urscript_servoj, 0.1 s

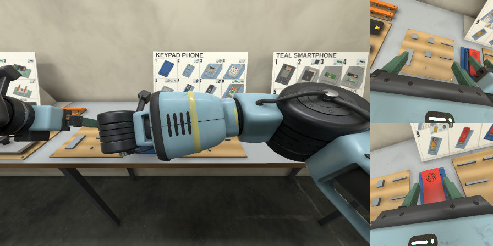R joints 141 -6 -97 87 -132 87 98, 613 118 50, 82 -1 -57, -1 -100 0, 60. L joints 151 72 -91 132 -114 76 63, 548 312 110, 75 0 -67, 1 -100 0, 110. Torso joints 208. Base. Head 0 35. Camera 263 0 315, 82 0 -58, 0 -100 0
servoj([2.4633, -0.1089, -1.6983, 1.5165, -2.3085, 1.5209, 1.7030]) # right
rq_move(117) # right
servoj([2.6295, 1.2643, -1.5939, 2.2976, -1.9924, 1.3279, 1.0957]) # left
rq_move(0) # left
set_torso([0.208])
set_base([0.000, 0.000, 0.0000])
set_head([0.0007, 0.6151])

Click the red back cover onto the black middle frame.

servoj([2.4672, -0.1084, -1.6938, 1.5152, -2.3046, 1.5225, 1.6984]) # right
rq_move(210) # right
set_head([-0.0015, 0.6160])
